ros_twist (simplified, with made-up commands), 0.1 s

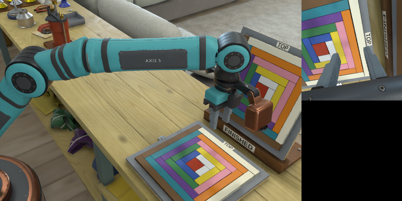R 825 -537 131, -2 0 -100, 99 13 -2, 43. Base. Camera 329 -1047 719, 37 71 -60, 88 -47 -1

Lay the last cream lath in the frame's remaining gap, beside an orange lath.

twist: {linear: {x: -0.080, y: 0.058, z: 0.085}, angular: {x: 0.00, y: 0.00, z: 0.00}}
gripper: {position: 0.043}
cmd_vel: {linear: {x: 0.000, y: 0.000}, angular: {z: 0.00}}
